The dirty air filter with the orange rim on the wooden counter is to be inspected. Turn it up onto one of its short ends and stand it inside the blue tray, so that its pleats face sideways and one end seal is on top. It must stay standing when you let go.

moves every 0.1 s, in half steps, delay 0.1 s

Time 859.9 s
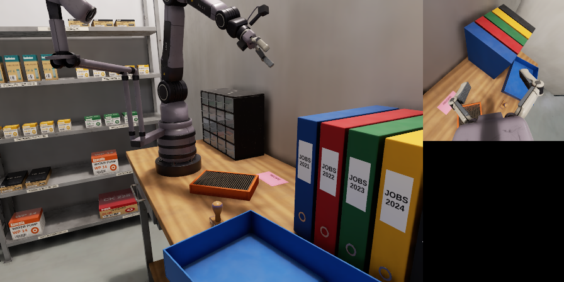C516 R539503459556564448470457415092

hold
R500502500
R502510504499494507500
R506526508495486518500
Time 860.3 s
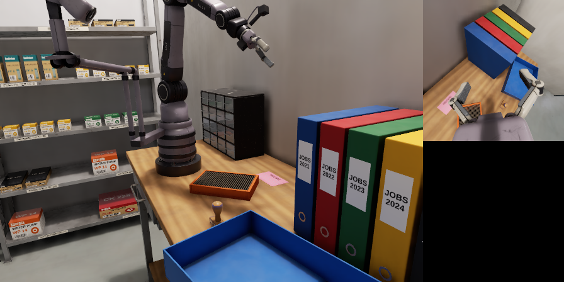C516 R539503459556564448470457415092

R511544515490476526500
R511560521487464536500
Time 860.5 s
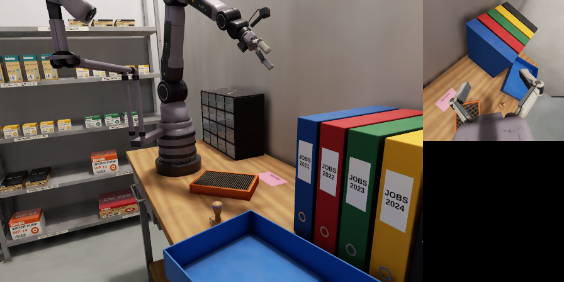C516 R540507461554568450480452415092

R512574528485454546500
R511586535482442554500
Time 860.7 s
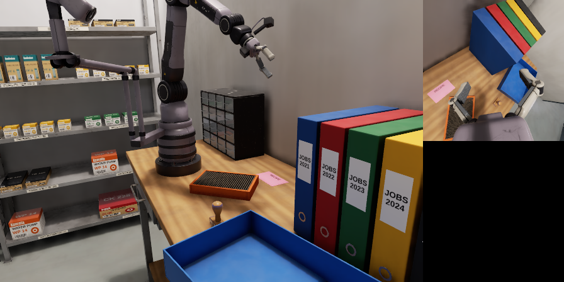C516 R541514463551573454500446416092

R507598541480432561500
R502606545478422566500
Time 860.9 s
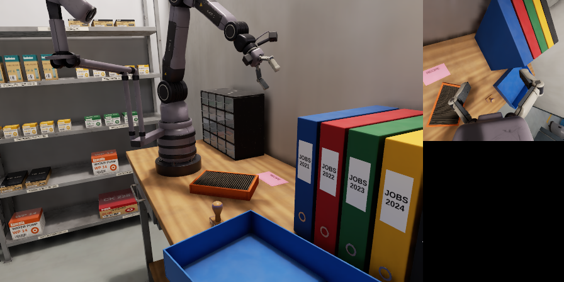C516 R542521466547578458523443421092

R497610549477410569500
R489612555479400572500
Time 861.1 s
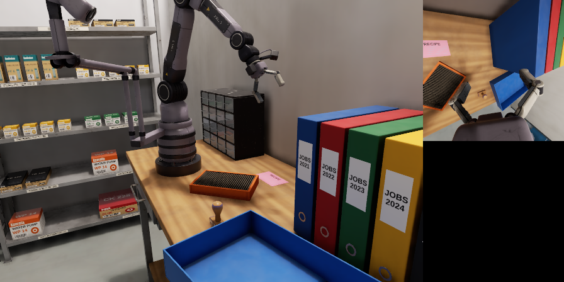C516 R542536472535587465566450444092

R482608555480392574500
R477606553481386573500
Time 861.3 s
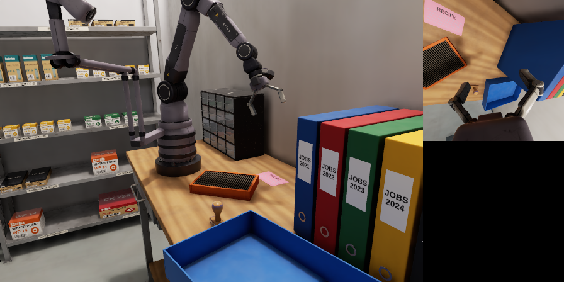C516 R541548478523592469593469479092

R474602550485380572500
R470596548487376571500
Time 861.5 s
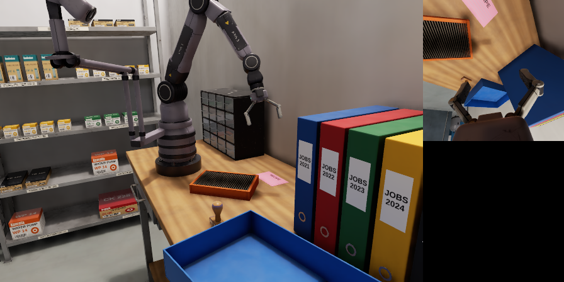C516 R539556482514594470599489512092

R471586543490376568500
R474580540494376566500
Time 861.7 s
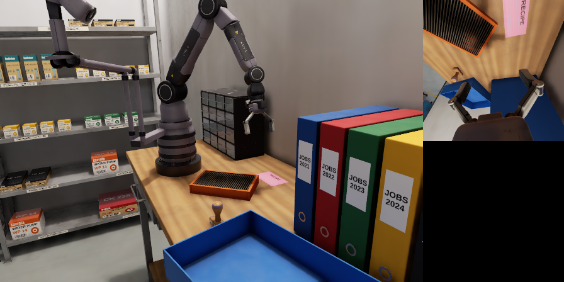C516 R534569489500595468573521564092

R475572537497378564500
R478566535499382559500
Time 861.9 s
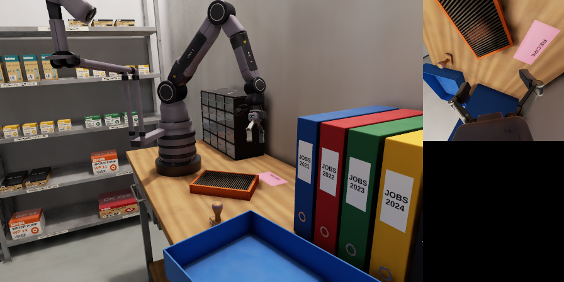C516 R532576492494594466542533584092

R482560534500388555500
R486554532502396549500
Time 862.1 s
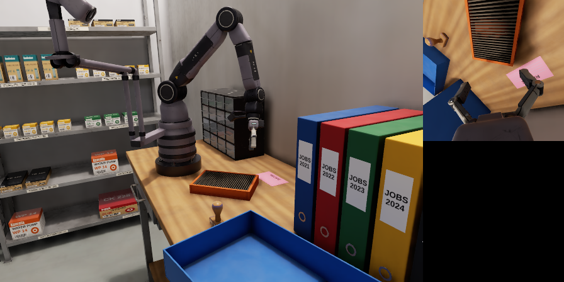C516 R530583496489592462493538592092

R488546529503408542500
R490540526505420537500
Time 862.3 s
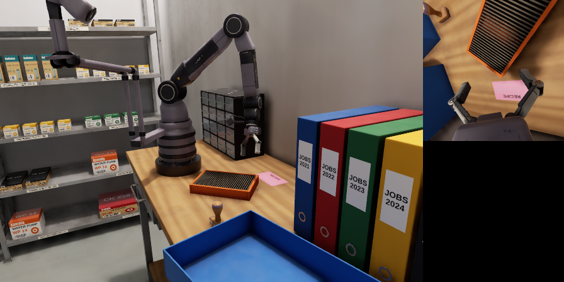C516 R528590500488589457443529576092

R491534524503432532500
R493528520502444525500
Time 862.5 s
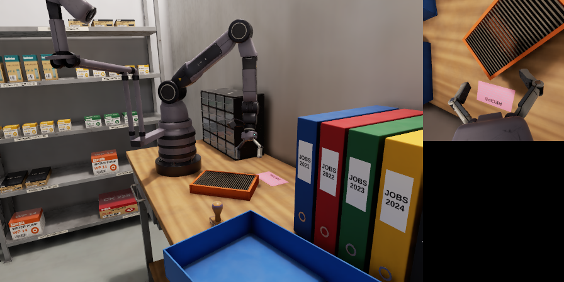C516 R527593502489589455424521561092

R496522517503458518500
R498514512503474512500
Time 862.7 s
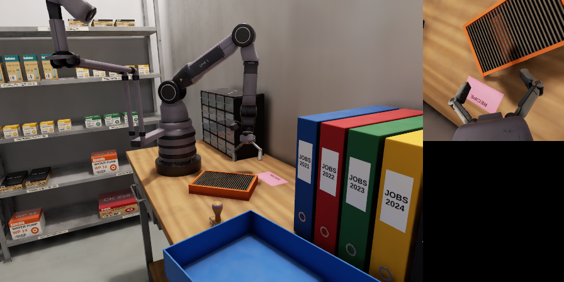C516 R526596504490588453411513543092

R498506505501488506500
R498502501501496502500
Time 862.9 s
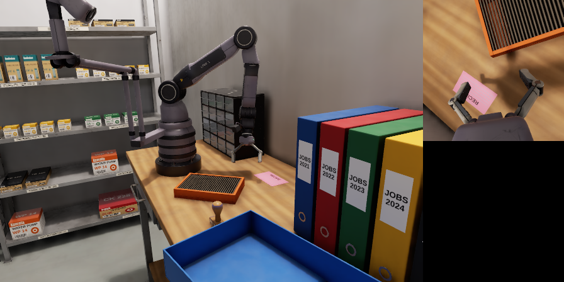C516 R526598506491588453406507532092

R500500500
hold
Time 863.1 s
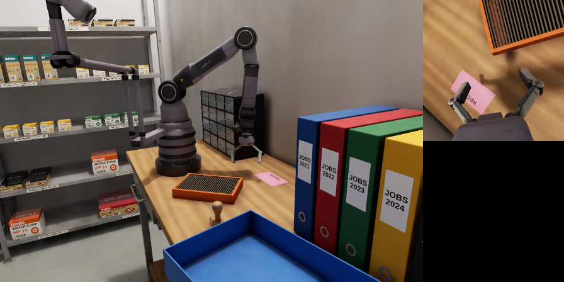C516 R526598506491588453405507531092

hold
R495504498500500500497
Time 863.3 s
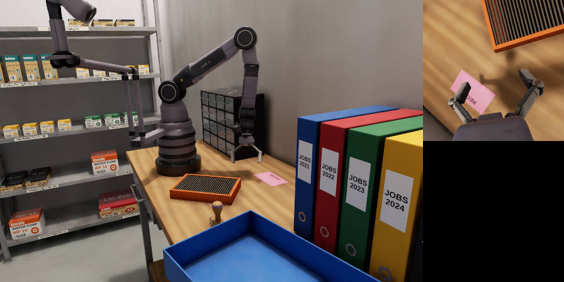C516 R526598506491588454405507531092

R485512496
R468524492498500501489
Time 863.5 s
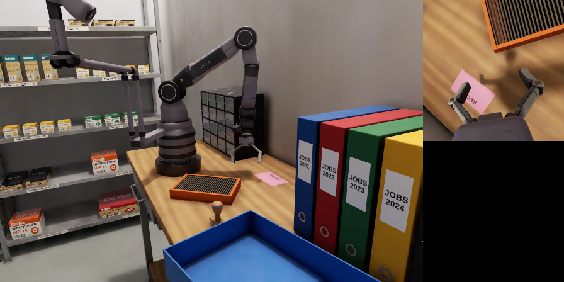C516 R525599506491588453405507531090

R455534487498500501483
R450538485
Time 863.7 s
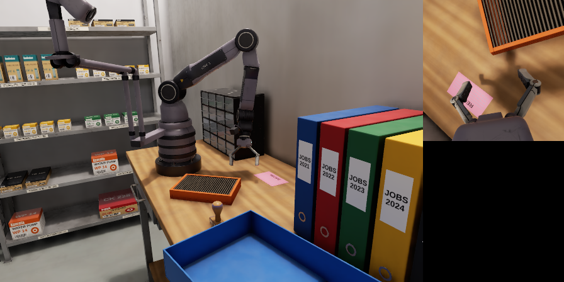C516 R521602504491588453405507531083

R449538483501500502489
R457528475501504502500
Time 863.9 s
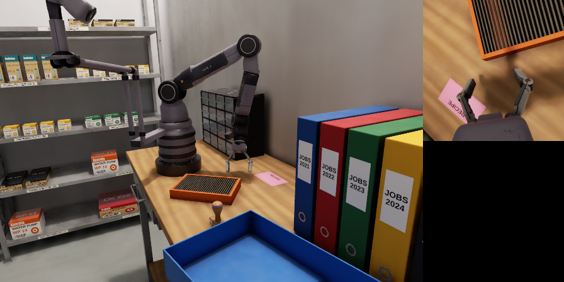C516 R516606503491588453405506531071

R465518465502508499500
R474510455500516500500
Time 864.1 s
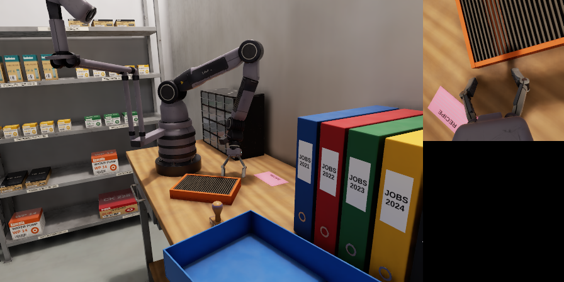C516 R511609499489588454406506533068

R479504446500524500500
R477500442500530500500
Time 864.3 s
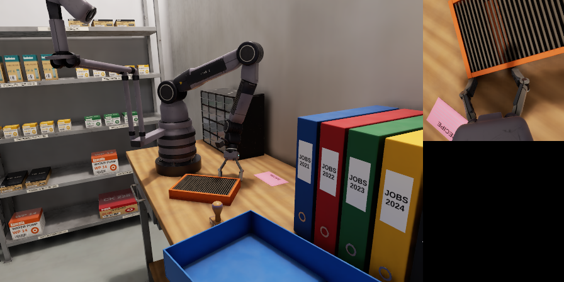C516 R509610496487588454407506537069

R474498439500532500500
R470498441500534500500
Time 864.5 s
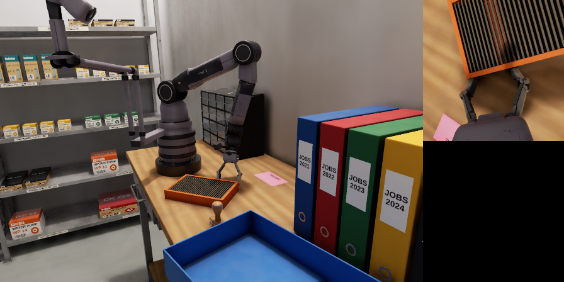C516 R507610489482588456412506547069

R465500443500536500500
R462500447498536501500
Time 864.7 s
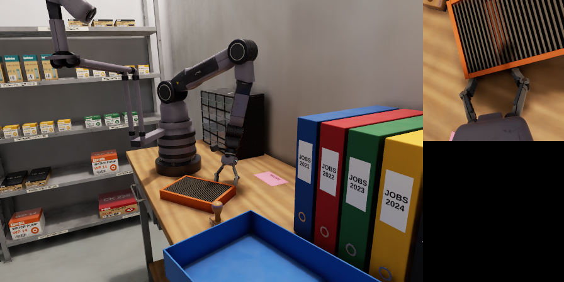C516 R504610483477588459419506558069

R458500448498536501500
R455500452500536500500
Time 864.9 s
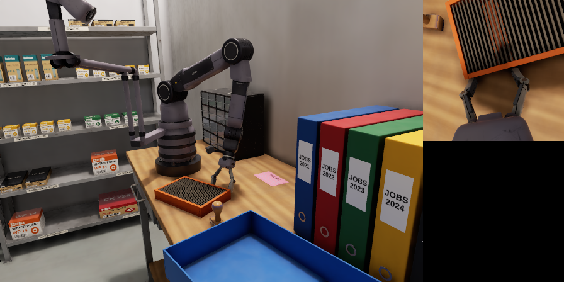C516 R499610476470588463430506571069

R453500457500534500500
R454500463500532500500
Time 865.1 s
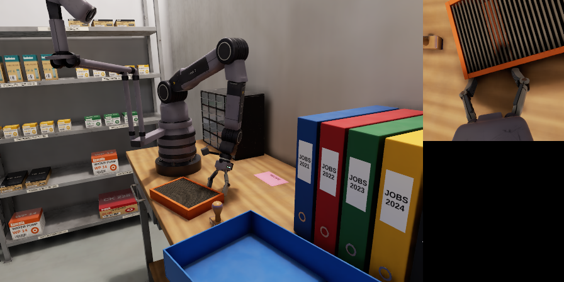C516 R495610472467588466437506578069

R461500471500526500500
R472500480500518500500
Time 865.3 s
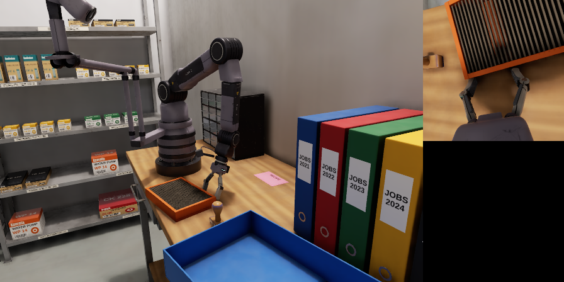C516 R490610468463588471447506585069

R483500490500512500500
R491500495
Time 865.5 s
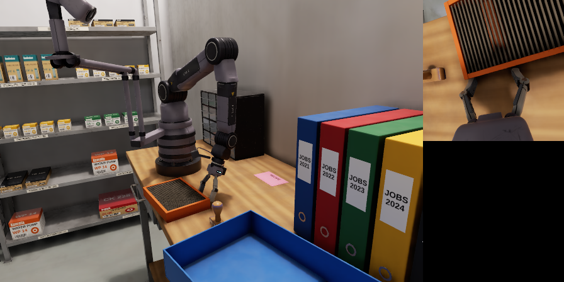C516 R487610465461588473453506588069

hold
hold
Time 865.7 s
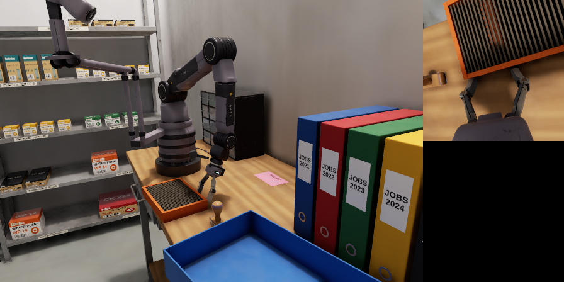C516 R486610465460588475456506590068

R500500500
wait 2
R494500496500504500500
